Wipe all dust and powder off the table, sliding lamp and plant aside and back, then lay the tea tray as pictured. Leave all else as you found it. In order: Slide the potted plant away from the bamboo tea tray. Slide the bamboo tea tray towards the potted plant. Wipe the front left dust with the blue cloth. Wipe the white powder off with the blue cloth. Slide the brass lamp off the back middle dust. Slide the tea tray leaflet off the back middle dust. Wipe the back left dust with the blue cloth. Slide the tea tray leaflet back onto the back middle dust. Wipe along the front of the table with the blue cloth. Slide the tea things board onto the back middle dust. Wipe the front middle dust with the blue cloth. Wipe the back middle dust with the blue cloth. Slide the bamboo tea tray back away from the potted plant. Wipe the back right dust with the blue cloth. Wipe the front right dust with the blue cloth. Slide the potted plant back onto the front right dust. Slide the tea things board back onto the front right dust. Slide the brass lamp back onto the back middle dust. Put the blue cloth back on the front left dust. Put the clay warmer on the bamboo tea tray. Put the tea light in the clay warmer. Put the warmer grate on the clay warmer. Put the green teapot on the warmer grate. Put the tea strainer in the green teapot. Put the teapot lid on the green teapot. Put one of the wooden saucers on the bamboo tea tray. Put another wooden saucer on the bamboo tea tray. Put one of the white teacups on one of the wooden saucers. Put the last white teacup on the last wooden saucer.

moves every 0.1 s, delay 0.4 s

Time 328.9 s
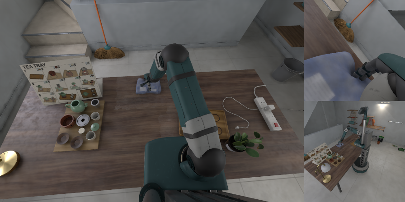C560 R486706408501600498465503594093t515493623i521597626m504606626e514580338 E500560

R439503495499491500500
R439503495499491499500
R443504491499492499500t502500499
R449504485499492500500
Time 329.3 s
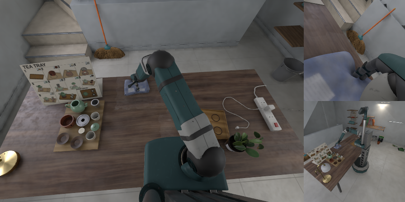C560 R462706407501600498452502588094t515493623i521597626m504606625e503585335 E500560

R467503473499494500500m500503500
R492503460499495500500t500501500
R518503462499499499500t500501501
R539503475498503499500i500496501
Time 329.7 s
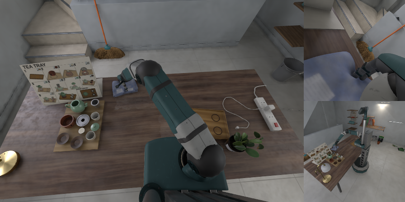C560 R439706405502600498442503582094t516492623i521597626m504606625e494593332 E500560

R551504489498506499500m500500501
R557503497498508499500t499500500m500499501
R559503500498509499500m499498501
R560503502498510499500
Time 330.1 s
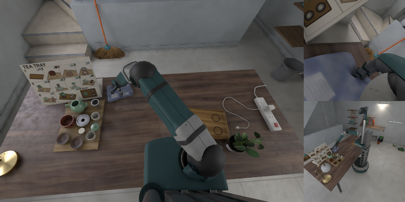C560 R439706393501600499439502579095t517493623i522599626m505608625e495584329 E500560

R561504502498510499500i499496500m499498500
R561504503499510499500i499497500m499498500
R562503503499511499500m498498500
R562503503498511499500i499497501
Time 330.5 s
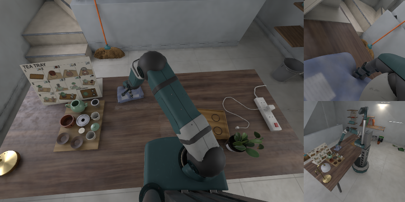C560 R458706391501600498447502585095t517493623i522598626m505608626e501578330 E500560

R562503503498511499500
R562503503498512499500i499496501
R562503503498512499500
R562503503498512499500
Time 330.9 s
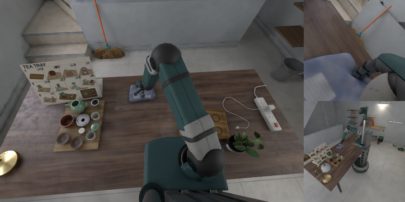C560 R485706392500600498462501592094t516493623i521598626m504606625e515572334 E500560

R563504503498513499500
R563503503499513499500
R563503503499513499500
R562503504498513499500i499498500
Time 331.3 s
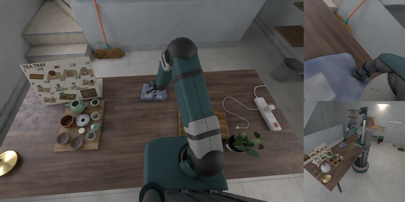C560 R508706394500600498478502597093t516493623i521597626m504606625e528570337 E500560

R562504504498513500500
R563504502499513500500
R558503493503512499500m499500500
R548502480508510498500
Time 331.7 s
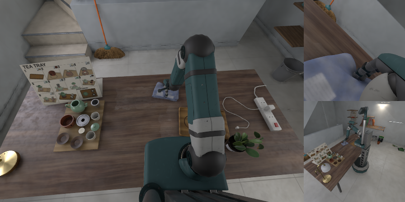C560 R532706395500600498496502600093t516493623i521596626m504606625e541570338 E500560

R524501475509505498500
R495500479506499499500i500498501m499501500
R470501486503493499500i500497501m500501500
R453502492502489499500t502499500
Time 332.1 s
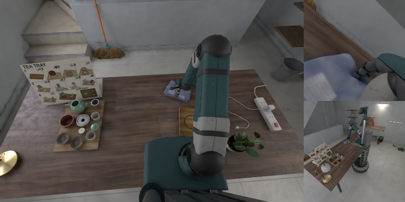C560 R555706395500600502513498599093t517493623i520596626m504606625e553570337 E500560

R446502495501487500500i501499500m501500500
R443502495500487500500t504500500
R442502495500487500500t505500500i501501500
R441502495501487501500i500502500
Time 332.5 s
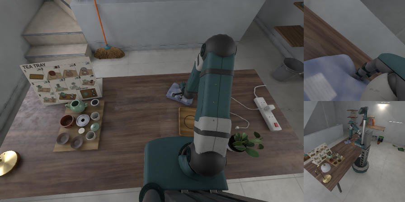C560 R550705388501599510509490599092t513493623i520594627m503606625e548569337 E500560

R448502495501489501500t505500500
R460502496500491501500i500502499
R475502497i501507498
R488502498501498501500i501509498
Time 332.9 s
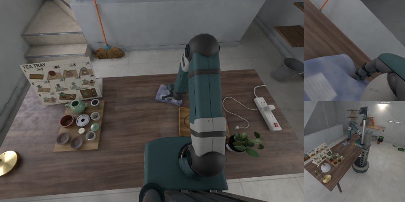C560 R527705386500600510490490599092t515493623i521595627m504606625e534569337 E500560

Ri500508498
hold
hold
hold
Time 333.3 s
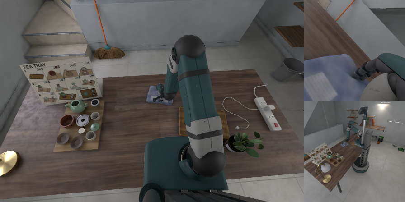C560 R513705385498600509479491597095t516493623i521600626m504606625e528569336 E500560

hold
hold
hold
hold
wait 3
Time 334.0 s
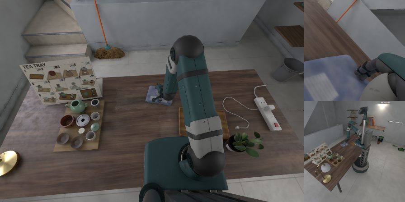C560 R513705385498600510479490597096t516493622i521606624m504606625e527569336 E500560

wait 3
R505502513501501500500
R512502525501504500500
R529502524501508500500
R546502514501511500500
R556502508501512500500t497502501
R559502505501513500500t496502501
R561502504501513499500t495502500
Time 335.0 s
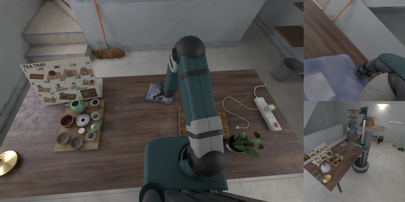C560 R519705391498600509484491598096t521491622i521606624m504606625e531570337 E500560

R561502505501512499500t494502500
R557502509501511499500t494502500
R550502515501510499500
R529502529t495502501
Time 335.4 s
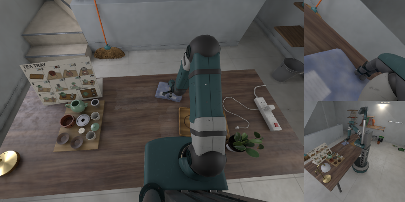C560 R538705394499600509500491600096t522491623i521606624m504606625e541570338 E500560

R505501539501499499500
R478501531501494499500
R458501516502491500500
R447501504502490500500t502504501
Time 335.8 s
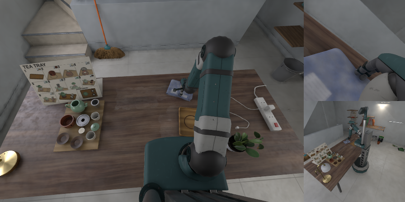C560 R559705401501600509515491598096t516490622i521606624m504606625e554573339 E500560

R444502497501489500500
R446503490500489500500t504502500
R454503482499491500500t505501500
R474504468497495500500t506500500
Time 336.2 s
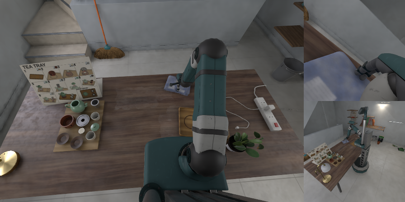C560 R545705410500600510504490599096t511491622i521606624m504606625e546575341 E500560

R493505454495499500500t506500501
R503504446493500500500t505499500
R501503447493500500500t503498500
R484503460494496500500t502498500
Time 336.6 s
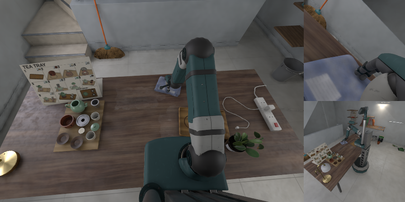C560 R529706402500600507492493599096t514494622i521606624m504607625e537573339 E500560

R465502473496491500500i501498501
R451502485498488499500t501500500m501498501
R443503491498486500500t500501500i501497501m501497501
R439503495498486500500t499500500
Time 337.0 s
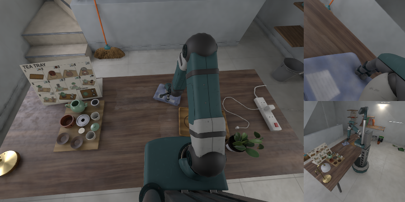C560 R527706382500600499490501599096t518493623i521607623m503608625e535567336 E500560

R437503495498486500500
R436503495499487500500m502499501
R436503495499487500500t500501500
R436503495498488500500
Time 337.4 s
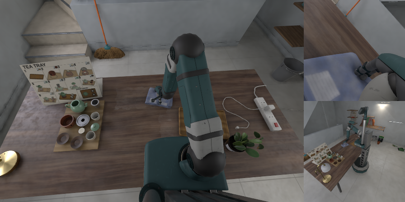C560 R509706379501600498474502597096t518493623i521606624m503606625e526567334 E500560

R436503494498488500500t500501500
R436503494498488500500i501499500
R436503494499489500500m502501500
R436503494499489500500
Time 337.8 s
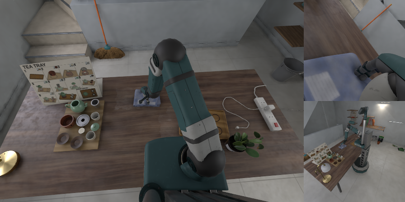C560 R482706378501600498455502589096t516492623i521605624m504605625e510569330 E500560

R438503493499490500500
R443503487498491500500i500498500m501502500
R453503478498491499500i500497501
R476503465499492499500i500495501
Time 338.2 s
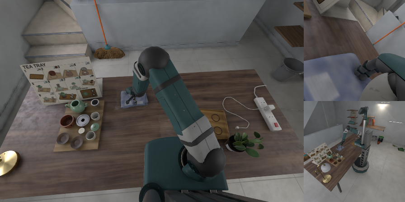C560 R457706377502600499441502581096t516492623i522605624m505605625e498574326 E500560

R501503458499495500500i500494502
R527503467499500500500i500492502
R546503483498505499500i500491502m500499501
R556503495498509499500i499491502
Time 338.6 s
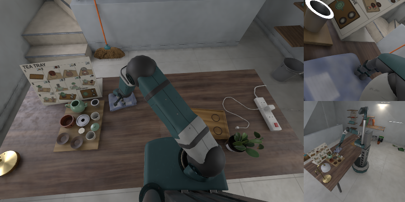C560 R440706370502600498432503573096t516493623i521605624m505607625e491576321 E500560

R559503499498510499500i499491502m499499501
R560503500499511499500i499491502
R561503501499511499500i499491502m498499500
R562504502498512498500m498500500
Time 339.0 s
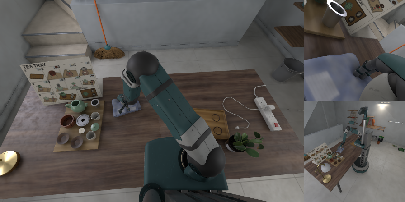C560 R456706362501600499436502577095t516493623i522600625m506607625e496570321 E500560

R563504502498513498500m498501500
R564503502498514499500
R564504502498515499500i499494501m498502500
R564504503498515499500
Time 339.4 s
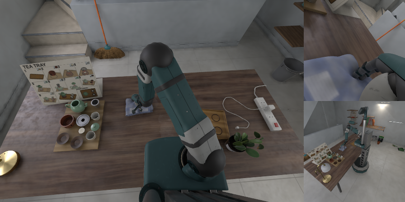C560 R479706362501600498449502586092t517493623i521596626m505605626e506566326 E500560

R562503503498515499500m498502500
R552504502498513499500
R539504501498509499500i499495501m498502500
R524504500498505499500
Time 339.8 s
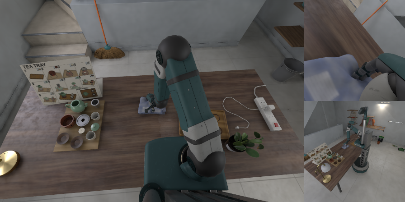C560 R504706363500600498467502595092t517493623i521596627m505605626e519565331 E500560

hold
Rm498502499
Ri500496500
Rm498503499
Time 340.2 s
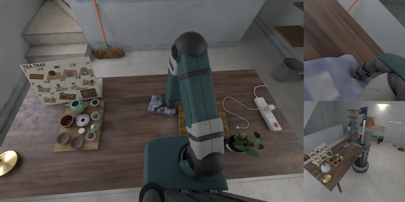C560 R518706364500600498480502598092t517493623i521596627m504606626e527565333 E500560

Rm498503500
hold
Ri499495501
Ri499494502
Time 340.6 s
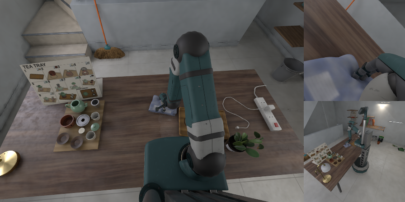C560 R519706364500600498481502598093t517493623i521596626m504606625e529565333 E500560

hold
Ri500494501
Rt501500500
Ri500496500
hold
Ri500496501m499503500
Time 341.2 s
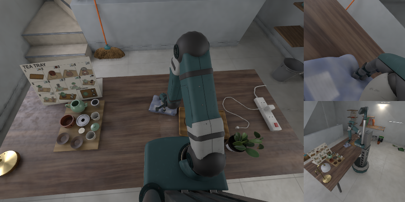C560 R519706364500600498481502598093t517493623i520596627m504606625e529565333 E500560

hold
R502503496i500495501
R499503485498498499500
R493503471498496499500
R481503462498492500500
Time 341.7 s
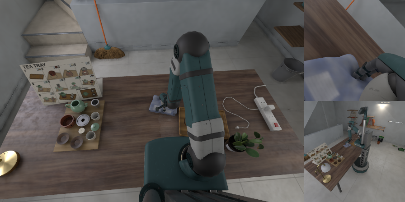C560 R519706364500600498481502598093t517493623i521597626m504606625e529565333 E500560

R468503463498488500500m500500501
R456503475498485500500
R447503488498484500500i501494501
R442503495498484500500i502494501m501501500
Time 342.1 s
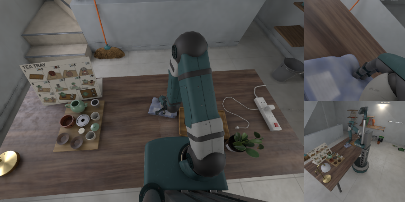C560 R516706354501600498475502597094t517494623i520598626m503608625e525565332 E500560

R440503496498485500500
R439504495498486500500m501502499
R438504495498486500500m501503499
R439503495498487499500m501504499
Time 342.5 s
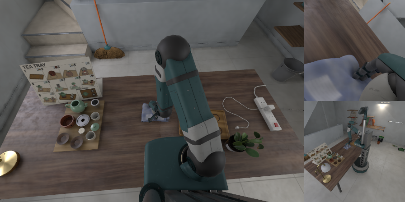C560 R497706349501600499455502589092t517493623i520595626m503605626e511564327 E500560

R439503495498488499500i502496501
R440503495498489500500m501505499
R440503495499490500500
R441504498499490499500m501506499
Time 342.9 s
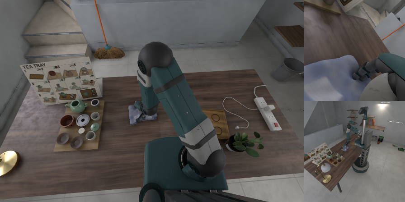C560 R473706348502600499438502579091t517493623i520594627m504604625e500565320 E500560

R446504505499493499500i501498500
R460503521499498499500
R474503537499503499500m500507499
R485503548499506499500i500498501m499507500
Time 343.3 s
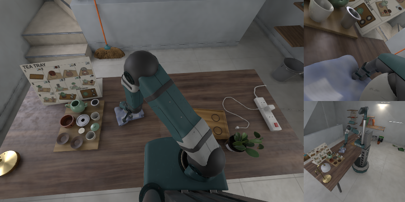C560 R450706349502600499428502569091t517493623i521594627m505605625e490568315 E500560

R492504553499507499500
R496504554499507499500m498506500
R498504550499506499500i499497500
R500504534i499498500m497505499
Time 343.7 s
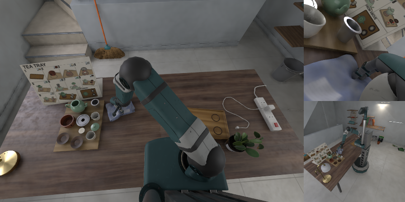C560 R438706360502600498428503569092t518493623i522594626m506605625e488572316 E500560

R502504513
R505504486499499499500i499498500
R506504464499496499500
R507503450499494499500m499501500
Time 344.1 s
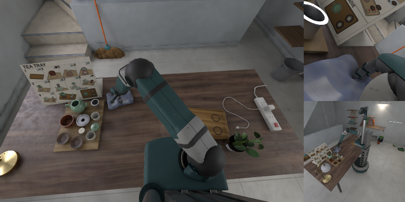C560 R436706381502600498434503575093t518493623i521596626m505607626e490581324 E500560

R507503444499494499500
R508503442498493499500t498497501i501494502m500498500
R511503443498493499500t498496501i501493502
R518503446498494499500i501492502m500497501
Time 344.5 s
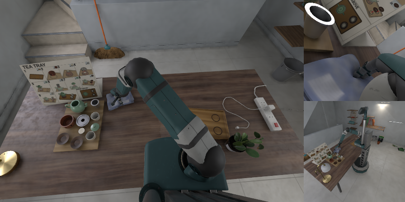C560 R437706369501600499431502572096t518493623i520599625m503611625e490576320 E500560

R524503451498496498500t499498499m501497501
R522503461498497498500i502494501m501496501
R517503472498498498500i502495501
R509504484m500497501
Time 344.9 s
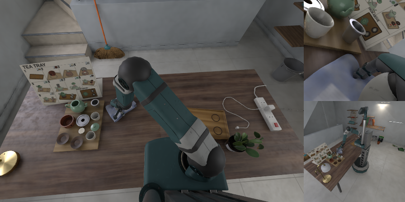C560 R443706347501600499425501566096t516489623i520597626m503610624e488569313 E500560

Ri501497501m500497501
hold
R501503497m500496501
Ri501498500
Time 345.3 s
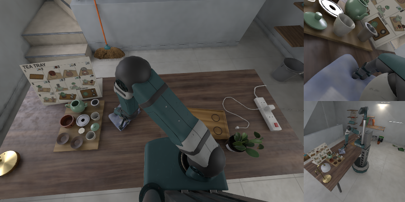C560 R449706336501600499423502564096t515488623i521596627m504608625e488567310 E500560

Rm500495501
Ri501499500
hold
Ri500499500
hold
Rm500495501
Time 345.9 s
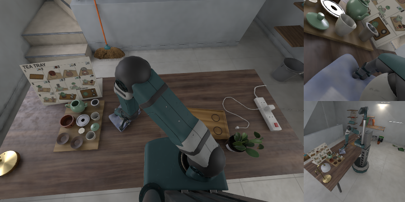C560 R449706336501600499423502564096t515488623i521598626m504607625e488566310 E500560

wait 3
Ri501498501
Ri501497501
hold
hold
Ri501498500
Rm501495500
hold
Rm501495501
Rm500496501
Rm500497501
Ri500497501m500497501
hold
Ri500496501m500497501
hold
Rm500498501
hold
R501495498
R502481498t500502501i500497501m500497501
R509474502500501499500t500519502i500490500m500488500
R522475507501503499500t500518502i500493499m500490499
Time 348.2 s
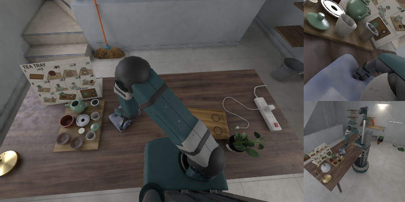C560 R449706336501600499423502564096t515488623i521597626m504605625e487566310 E500560

R536483512501506499500m500490499
R546492516502508499500t500510500i500495499m500489500
R553498519502509498500t500511500i500492499m500488500
R556499520502510498500t500510500i500491500m500488500
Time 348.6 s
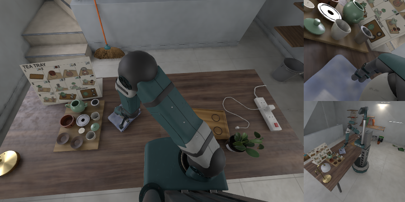C560 R454697337503600499424503565074t515502625i521587627m504595626e494558307 E500560

R556499520502511498500t500509500i500490500m500488500
R556499520502511498500t500507500i500495500m500495500
R557499521502512497500t500503500i500495500m500495500
R557499521503512497500t500499500i500499500m500499500
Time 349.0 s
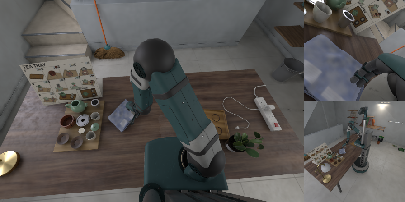C560 R475695344504600501433502574051t515514625i521580625m504582625e504554312 E500560

R558499519503512497500t501509498i500492499m500495499
R559499515502513497500t500502500i500498500m500499500
R560498510502513497500t500510498i500494499m500496499
R561498506502513497500t500497500i500503500m500500501
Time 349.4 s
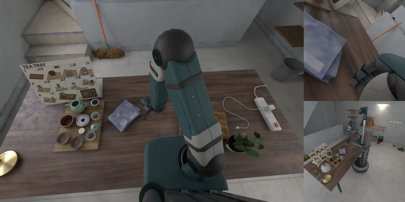C560 R497694351507600503447501585039t515519625i521573626m504574625e516553319 E500560

R561499502502513497500t500497500
R561499500501514497500m500501500
R562499499501514496500
R562499499501514496500
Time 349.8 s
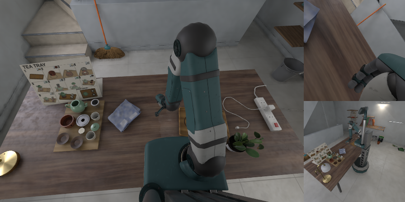C560 R521693355511599504463501593028t515526624i521568625m504571625e530553323 E500560

R562499499501514496500
R562499499501514496500
R561499498500514496500
R560499498500513496500
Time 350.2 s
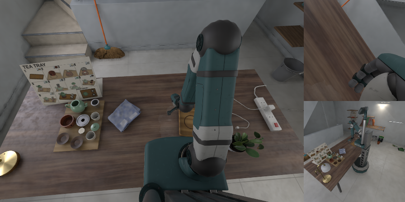C560 R545693355516599503483500598035t515522624i521572625m504572625e545552324 E500560

R552499498500511497500
R539499498500508497500
R524499499500505498500
R512500500
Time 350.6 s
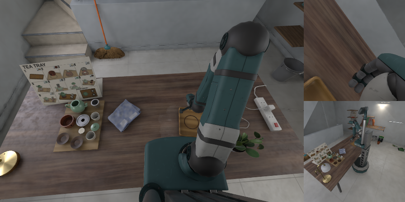C560 R569693354521598499502500600035t515522624i521572625m504572625e560552321 E500560

hold
hold
hold
hold
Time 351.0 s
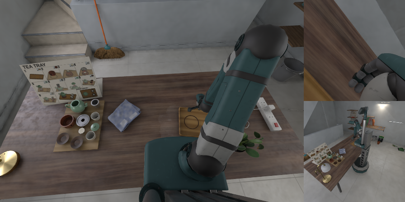C560 R580692354523597498510500599035t515522624i521572625m504572625e566552319 E500560

R500510499
R499521498500499499500
R499526499
R500524499
R500520499
